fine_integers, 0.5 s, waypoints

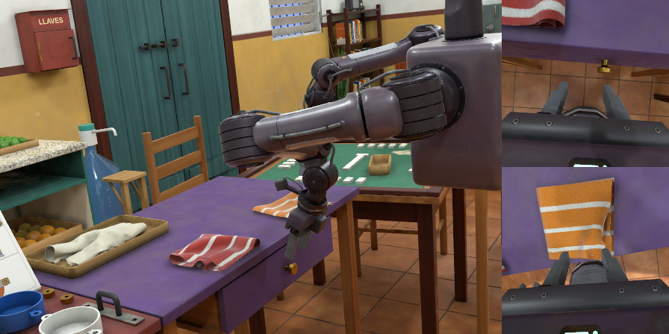R 564 -221 906, 15 20 -97, -18 -96 -22, 49. L 450 54 790, 40 0 -92, 1 -100 0, 53. Base. Camera -303 1178 1341, 59 -77 -24, -80 -58 -11
56415,-22109,90621,-29081,2945,-1882,4893,44982,5355,79004,-30735,-139,-6449,5301,0,0,0

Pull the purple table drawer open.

59585,-19782,91186,-30637,2989,-1758,4893,46872,1257,76635,-30871,-37,-6084,5301,19,-4,1
